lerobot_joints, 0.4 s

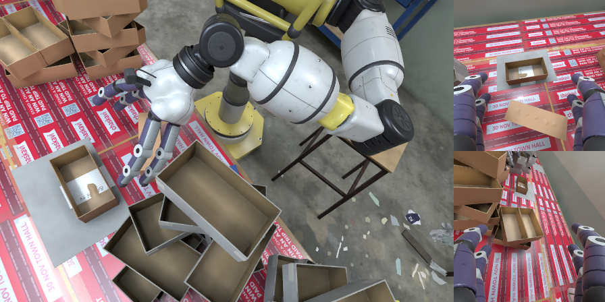R joints 10 69 35 105 106 -88 34, 616 -667 257, 62 55 -56, 78 -45 43, 202, tips 30 -117 235, 29 116 235, -29 116 235, -29 -116 235. L joints 91 23 -72 96 -114 73 -53, 857 -29 181, 56 -39 -73, -59 -81 -1, 202, tips 30 117 235, 29 -116 235, -29 -117 234, -29 117 235. Torso joints 496. Camera 1055 262 762, -47 -8 -88, -48 86 18
{"right_j1.pos": 10.3, "right_j2.pos": 68.8, "right_j3.pos": 34.7, "right_j4.pos": 105.1, "right_j5.pos": 106.2, "right_j6.pos": -88.1, "right_j7.pos": 34.2, "right_grip.pos": 100, "right_thumb_x.pos": 29.5, "right_thumb_y.pos": -116.6, "right_thumb_z.pos": 234.7, "right_index_x.pos": 29.5, "right_index_y.pos": 116.4, "right_index_z.pos": 234.7, "right_middle_x.pos": -29.5, "right_middle_y.pos": 116.4, "right_middle_z.pos": 234.7, "right_ring_x.pos": -29.5, "right_ring_y.pos": -116.4, "right_ring_z.pos": 234.7, "left_j1.pos": 90.7, "left_j2.pos": 23.0, "left_j3.pos": -71.9, "left_j4.pos": 96.0, "left_j5.pos": -114.2, "left_j6.pos": 73.4, "left_j7.pos": -53.1, "left_grip.pos": 100, "left_thumb_x.pos": 29.5, "left_thumb_y.pos": 116.8, "left_thumb_z.pos": 234.9, "left_index_x.pos": 29.5, "left_index_y.pos": -116.4, "left_index_z.pos": 235.0, "left_middle_x.pos": -29.5, "left_middle_y.pos": -116.6, "left_middle_z.pos": 234.5, "left_ring_x.pos": -29.5, "left_ring_y.pos": 116.5, "left_ring_z.pos": 234.9, "t1.pos": 495.6}

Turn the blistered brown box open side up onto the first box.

{"right_j1.pos": 10.4, "right_j2.pos": 69.2, "right_j3.pos": 34.4, "right_j4.pos": 105.0, "right_j5.pos": 106.3, "right_j6.pos": -88.1, "right_j7.pos": 34.3, "right_grip.pos": 100, "right_thumb_x.pos": 29.5, "right_thumb_y.pos": -116.6, "right_thumb_z.pos": 234.7, "right_index_x.pos": 29.5, "right_index_y.pos": 116.3, "right_index_z.pos": 234.7, "right_middle_x.pos": -29.5, "right_middle_y.pos": 116.3, "right_middle_z.pos": 234.7, "right_ring_x.pos": -29.5, "right_ring_y.pos": -116.3, "right_ring_z.pos": 234.7, "left_j1.pos": 85.7, "left_j2.pos": 35.0, "left_j3.pos": -68.5, "left_j4.pos": 109.2, "left_j5.pos": -106.7, "left_j6.pos": 69.2, "left_j7.pos": -63.2, "left_grip.pos": 100, "left_thumb_x.pos": 29.5, "left_thumb_y.pos": 116.3, "left_thumb_z.pos": 235.7, "left_index_x.pos": 29.5, "left_index_y.pos": -115.9, "left_index_z.pos": 235.1, "left_middle_x.pos": -29.5, "left_middle_y.pos": -116.7, "left_middle_z.pos": 234.2, "left_ring_x.pos": -29.5, "left_ring_y.pos": 116.6, "left_ring_z.pos": 234.9, "t1.pos": 495.6}
